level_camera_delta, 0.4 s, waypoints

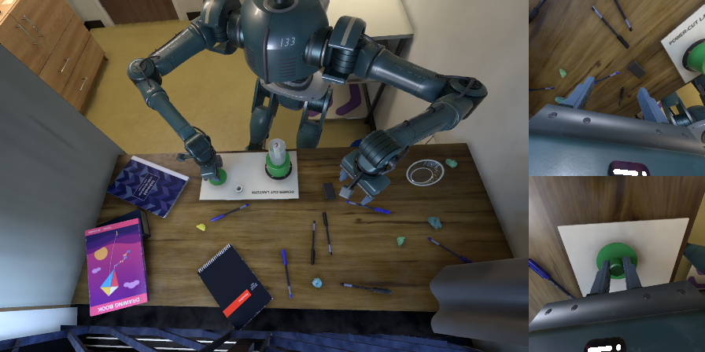R -254 806 404, 1 100 0, -16 0 99, 23. L 194 642 263, 1 100 1, -55 0 83, 77. Base. Camera 839, -8 90 44, 100 9 0

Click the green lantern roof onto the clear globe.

R504472500499499501477 B500500500
